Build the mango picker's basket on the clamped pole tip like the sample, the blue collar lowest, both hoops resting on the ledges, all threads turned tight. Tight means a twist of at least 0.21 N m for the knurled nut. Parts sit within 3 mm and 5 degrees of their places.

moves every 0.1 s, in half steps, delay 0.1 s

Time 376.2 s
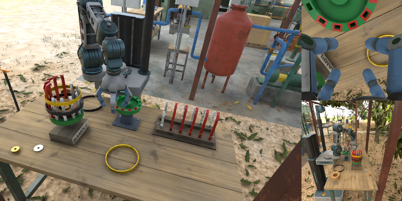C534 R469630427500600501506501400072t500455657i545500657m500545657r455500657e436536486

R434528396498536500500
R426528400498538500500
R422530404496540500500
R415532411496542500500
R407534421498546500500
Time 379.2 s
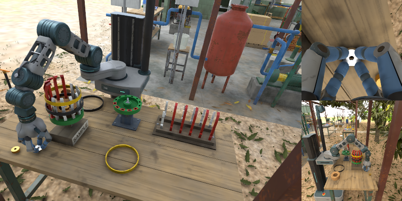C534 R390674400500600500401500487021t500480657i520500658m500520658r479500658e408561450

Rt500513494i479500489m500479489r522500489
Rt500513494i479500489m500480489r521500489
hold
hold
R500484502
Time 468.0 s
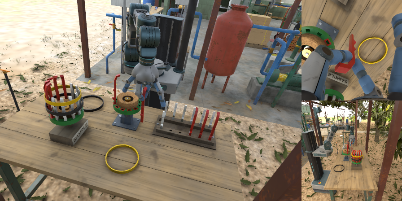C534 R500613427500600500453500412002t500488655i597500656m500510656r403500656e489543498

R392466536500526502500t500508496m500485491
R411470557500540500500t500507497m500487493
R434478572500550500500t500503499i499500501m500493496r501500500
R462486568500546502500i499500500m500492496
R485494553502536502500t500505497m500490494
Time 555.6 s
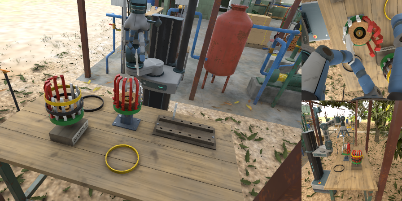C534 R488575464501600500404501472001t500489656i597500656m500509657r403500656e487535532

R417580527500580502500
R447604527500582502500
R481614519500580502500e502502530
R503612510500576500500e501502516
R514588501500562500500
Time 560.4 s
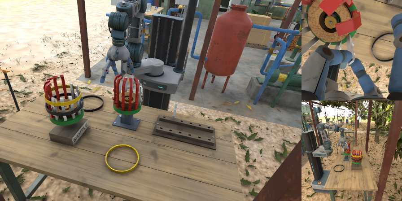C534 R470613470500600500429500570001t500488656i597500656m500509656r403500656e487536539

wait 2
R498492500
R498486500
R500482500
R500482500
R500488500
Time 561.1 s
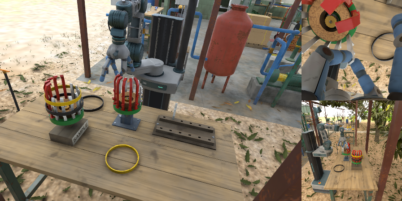C534 R470610470500600500429500570002t500488656i597500656m500509656r403500656e487536540

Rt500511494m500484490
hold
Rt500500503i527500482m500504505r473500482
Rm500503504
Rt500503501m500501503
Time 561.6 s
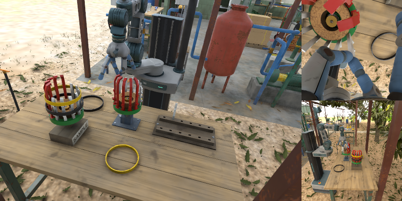C534 R470608470500600500429500570000t500489657i610500649m500505655r389500649e487536540

Rm500501500
Rt500504498i502500498m500498499r498500498
R500506498t500500498m500502500
R500508500t500495499i501500500m500508501
R500512500t500493500m500512502
R500514500m500513502
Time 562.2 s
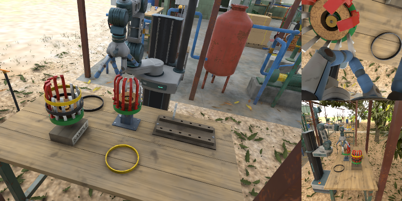C534 R470609470500600500429500570000t500488657i623500638m500506655r376500639e487536540

R500500500t500497500m500513503
Rm500512504
Rm500508503
R500500500m500500501
Rm500497500
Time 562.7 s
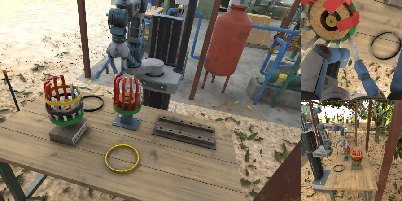C534 R470609470500600500429500570019t500483657i624500638m500521658r376500638e487536540

Rm500496499
hold
hold
R502502500
R502504500
hold
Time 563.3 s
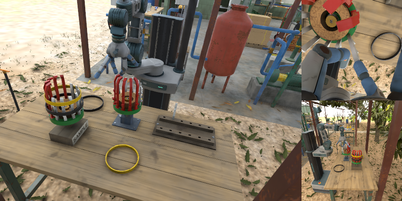C534 R470609470500600500429500570016t500483657i624500638m500518657r376500638e487536540

R500502498
R502502496
R506504496
R508504494
R508502494
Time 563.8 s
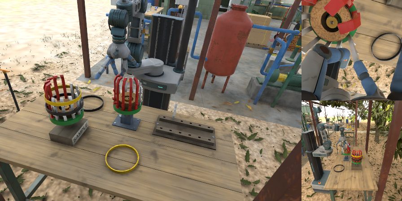C534 R471610469500600500429500570016t500483657i624500638m500518657r376500638e487536539

R508502492
R508502494
R508502494m500501501
R508502494
R508502492
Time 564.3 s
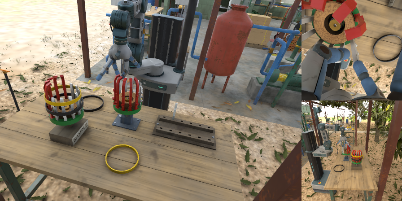C534 R473610468500600500429500570016t500483657i624500638m500517657r376500638e487535538

R508502492
R506502494
R504500498
hold
hold
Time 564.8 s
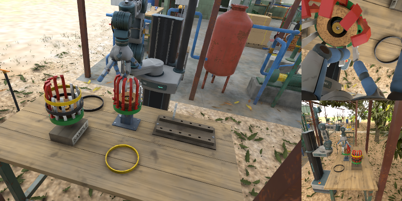C534 R475611466500600500429500570016t500483657i624500638m500518658r376500638e487535536

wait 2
R500502500
R500504500
R502504498
R504502496
R504502496
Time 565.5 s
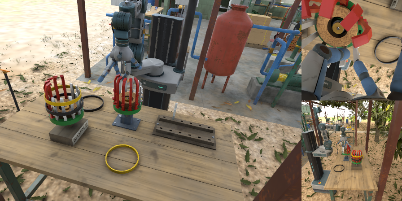C534 R475611466500600500429500570016t500483657i624500638m500518658r376500638e487535536

R504502498
hold
R500500500
hold
hold
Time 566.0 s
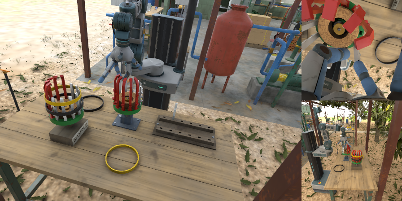C534 R476612465500600500429500570016t500483657i624500638m500518658r376500638e488535536

hold
hold
hold
hold
hold
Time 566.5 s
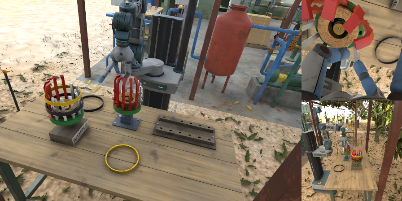C534 R476612465500600500429500570016t500483657i624500638m500518658r376500638e488535536

hold
R500478500t500493500m500506500
R502452500500498500500
R512428501500492500500
R526418504500480500500
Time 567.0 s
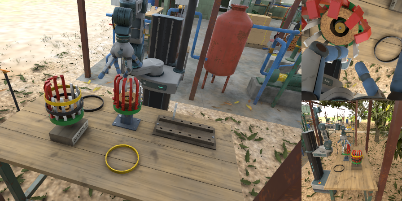C534 R476605465500600500428500569027t500477657i624500638m500523658r376500638e488535536

R552426507500458500500
R581448509502438500500
R602482504502420500500
R606510496500414500500
R582526491500430500500e515506489
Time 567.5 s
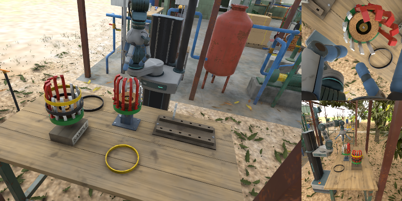C534 R495591467500600500403500525029t500476657i624500638m500524658r376500638e489536538

R556534491502450500500e521504489
R543536489502460500500
R537530490500464500500
R541534490498462500500
R559556485500446500500
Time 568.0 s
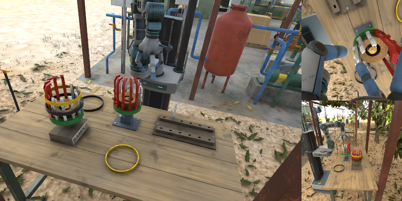C534 R509599465500600500402500480029t500476657i624500638m500524658r376500638e492537535

R573576482500430498500
R583582485500424498500
R588582493498424498500
R590580499498424498500
R588578505500424498500
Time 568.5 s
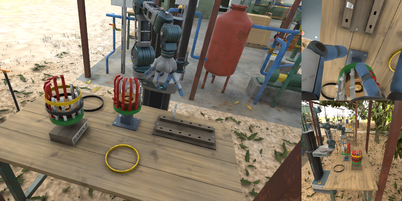C534 R530620461500600500434500425029t500476657i624500638m500524658r376500638e495535523

R585572507500428500500
R579564507498434498500
R560550506498450498500
R540534504500466498500
R520518501500482498500
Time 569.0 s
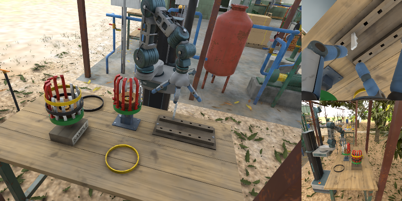C534 R549637463500600500485500401029t500476657i624500638m500524658r376500638e507535510

hold
hold
hold
hold
R500516500t500505500m500494500
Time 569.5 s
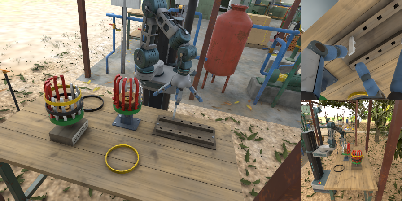C534 R551638463500600500491500400029t500476657i624500638m500524658r376500638e509535508

R500532502
R502538502t500505500m500494500
R500534500t500505500m500494499
R500522500t500505500m500494499
Rt500505500m500494500
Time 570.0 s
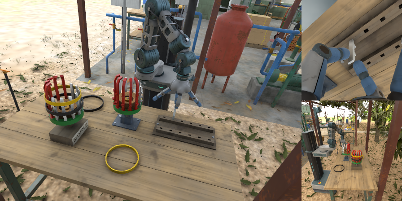C534 R551646463500600500490500400014t500483658i624500638m500516658r376500638e512535505

Rt500505500m500495500
Rt500505500m500495500
Rt500501499m500498499
Rt500505497i499500501m500491495r502500502
Rt500510494i495500504m500483490r507500506
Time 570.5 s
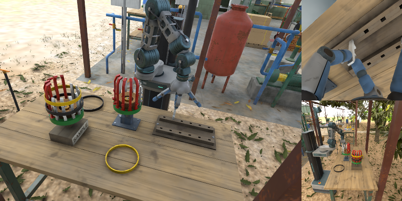C534 R551646463501600500490500400005t500487658i624500638m500512658r376500638e513536505

Rt500514492i493500506m500479487
Ri493500506r507500505
Ri493500505r507500505
R500496500i493500505r507500505
R498476500i493500505r507500505
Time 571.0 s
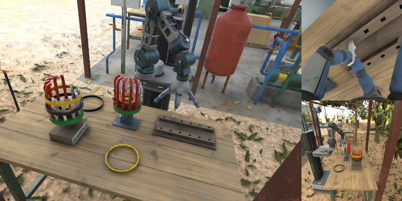C534 R551646463500600500490500400002t500489657i615500646m500510657r386500646e513536505

R498452500i493500505r507500505
R494424500500502500500i493500505r507500504
R490402501500506500500i494500504r507500504
R478390501500510502500i497500501r506500503
R464386504502516502500i500500499r506500503
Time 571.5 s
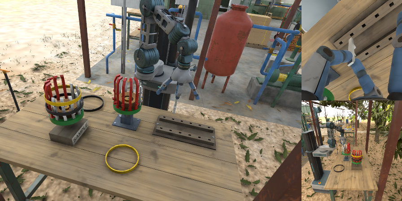C534 R550628463501600499488499401002t500489657i605500653m500510657r397500653e506535512

R452388503502520500500i499500500
R442394503502524500500i495500502r504500502
R430400504502526502500i493500503
R424406504502528502500e472504532
R416414505500530502500e471502526
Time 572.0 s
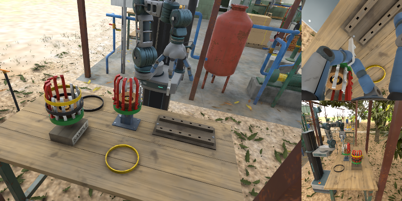C534 R535599464501600500468500405002t500489657i599500655m500510657r402500656e496536524

R410422503500530502500e475500523
R404430504502530500500
R400436504502530500500
R390446500502532502500
R382456501502534502500
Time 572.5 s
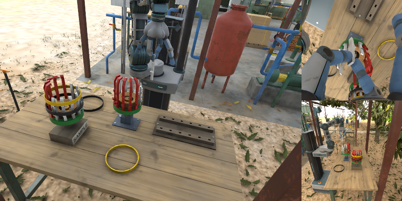C534 R510580465501600500443500418002t500489657i598500655m500510657r403500656e490536531

R380468501500534502500
R378478501500536502500
R378494501500538502500
R380512499500542504500
R392536498500548504500
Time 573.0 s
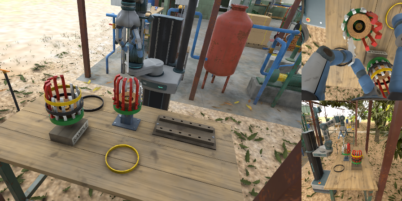C534 R478574465501600500420501441002t500489657i598500655m500510657r403500656e488535532

R410560499500552502500
R444588495500556502500e488500507
R475608491500560502500
R505610488500560500500
R525602485500558500500
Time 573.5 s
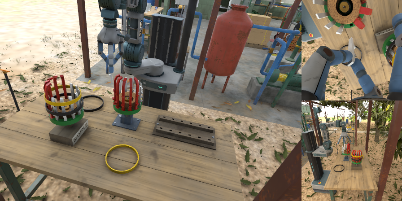C534 R462595464500600500401500487002t500489657i598500655m500510657r403500656e486535532

R531580484500548502500
R527554486498534502500
R518528493498518500500
hold
hold
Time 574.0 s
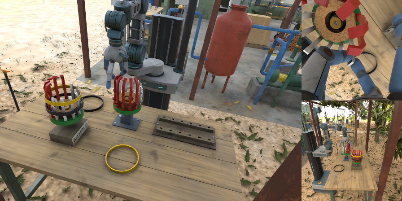C534 R468610461500600500402500519002t500489657i598500655m500510657r403500656e488535529

R500500500500500500500
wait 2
R498504498
R498508498
R498510498
R498510498500502500500
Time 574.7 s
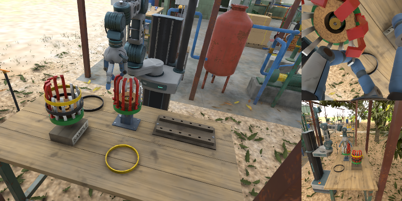C534 R468611461500600500402500519002t500489657i598500655m500510657r403500656e488535529

R498510500
R500512500
R500512500
R500510500
R500510500
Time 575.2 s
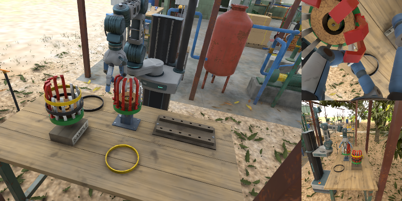C534 R468614460500600500402500520002t500489657i598500655m500510657r403500656e488535528

R502510500t500512494m500479487
R502510500
R502510502
hold
R500502500
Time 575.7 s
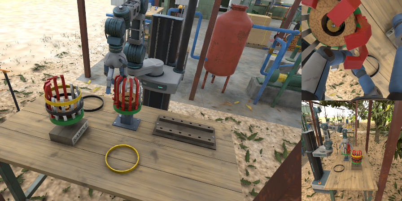C534 R468617461500600500402500520002t500488657i598500655m500510657r403500656e488535528

hold
hold
Rm500480487
R500500500500498500500t500506497m500490495
Rt500499500m500501500
R500498500500496500500t500498500m500502500
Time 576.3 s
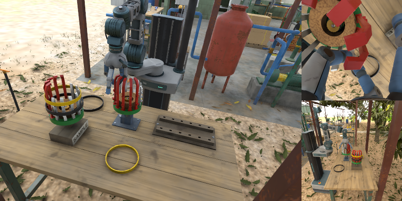C534 R468617461500600500402500520003t500488657i598500655m500510657r403500656e488535528

Rt500496500m500504500
R500498500500496500500t500488500i509500496m500512500r491500495
R500494500t500487500i514500492m500515500r485500491
R500476500t500491500i518500489m500511500r485500491
R498458502t500497500i517500488r486500490
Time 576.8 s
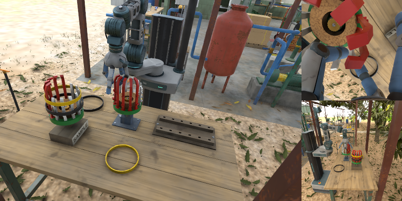C534 R468617460500600500401500517025t500477657i605500652m500521658r396500652e488535528

R491452515500498500500i512500491r489500492
R480456531500496500500i508500494r491500493
R463468556500494500500
R448484577500492500500i502500498r495500496e494502560
R441508586500490500500
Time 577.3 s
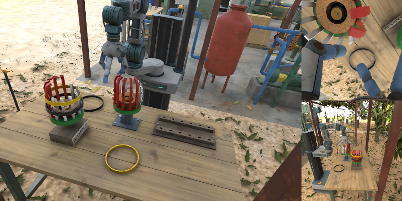C534 R464606467500600500401500514034t500474657i623500639m500526657r379500641e488535535

R441532582500490500500
R450564563502492500500
R459590547502494500500
R468608530
R477614519
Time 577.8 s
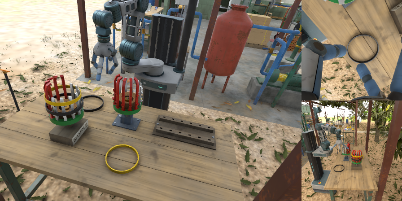C534 R450618486500600500400500506034t500474657i624500638m500526657r376500638e486535545

R483616515500504502500
R485614513498506502500
R487610513498508502500e449504447
R489600511500510502500e439512449
R492578506500510502500e448516459
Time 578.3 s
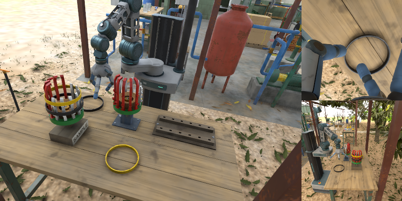C534 R444649490500600500400500509034t500474657i624500638m500526658r376500638e476535533

R496554502498506500500e462516472
R500528500
R500510500
hold
hold
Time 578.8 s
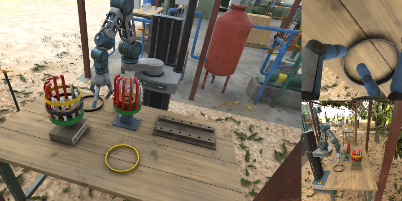C534 R443661491500600500401500514034t500474657i624500638m500526657r376500638e467538526

R498514500500502500500t500505500m500495500
R500532500e479514483
R500546498t500505500m500495500e471522476
R500550500t500505500m500495500e470526472
R500544500t500505500m500495500
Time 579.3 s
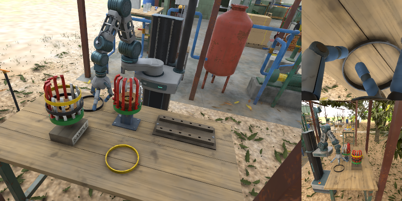C534 R443667491500600500401500515024t500479657i624500638m500522658r376500638e464541523

R500536500t500505500m500495500
R500520500t500505500m500495500
Rt500505500m500495500
Rt500505500m500495500
Rt500505500m500495500
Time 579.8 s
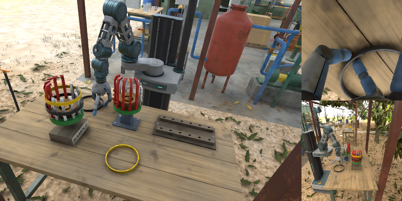C534 R443675491500600500401500515009t500486658i624500638m500515658r376500638e459545517

Rt500505500m500495500
Rt500505500m500494500
Rt500503498m500494497
Rt500509494i497500503m500484490r503500503
Rt500516489i494500505m500475482r507500506
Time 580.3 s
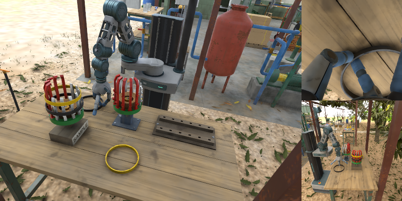C534 R443675491500600500401500515000t500491658i624500638m500510659r376500638e460545517

Rt500517489i493500506m500474482r507500506
R500496500i493500505m500475482r507500506
R500478500i493500505r507500505
R500456500i493500505r507500505
R500434500i493500505r507500505
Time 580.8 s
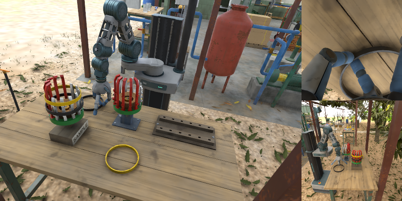C534 R443673491500600500401500515000t500492657i615500646m500509657r385500646e460544519

R500422500i493500505r507500505
R500430500i493500504r507500504
R502448500i493500504r503500502
R500472500
Ri495500503r503500501
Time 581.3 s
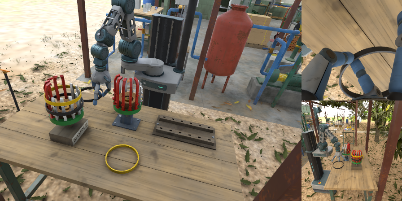C534 R443656491500600499401500515000t500493656i604500653m500509657r395500652e469537532

Ri496500502r501500500
Rr501500501
R502496500t500515491r504500502
R502476500i498500500r503500501
R502450502500498502500r499500499
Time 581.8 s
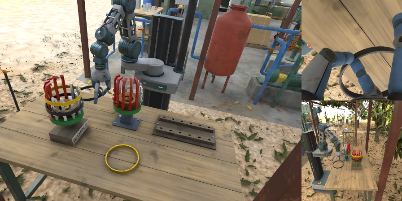C534 R443655491500600500401500515000t500493656i599500655m500509657r396500654e470537533

R506420506500490502500i499500500r501500500
R515400509500482500500r504500502
R523388513500472500500e539496578
R531382512502464500500e534502574
R539382510502458500500e528506562
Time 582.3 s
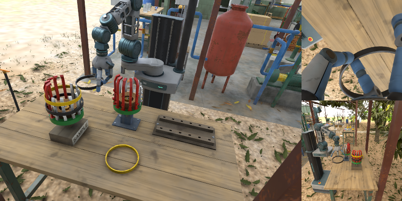C534 R446633493499600499400499502000t500493656i597500655m500509657r401500655e479535549

R546384499502454498500
R553388489502450498500
R559392479502448500500
R568404464502448500500
R579416451502448498500
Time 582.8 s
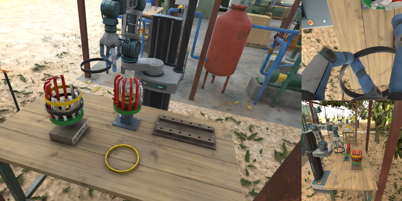C534 R459602492499600499408499461000t500493656i597500655m500509657r402500656e484537561

R591436443502448500500
R599458440502448500500
R599486442502450500500
R595510448502456500500
R570522466500468500500
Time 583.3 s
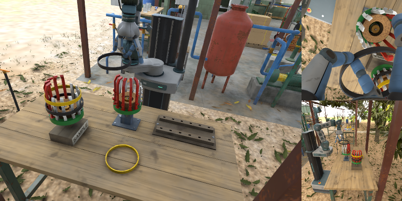C534 R483588479499600500436500423000t500493656i597500655m500509657r402500656e481536549

R543526481500480500500e523506481
R525524490498488500500e540510492
R518516493e528504498
R506506500500498498500
hold
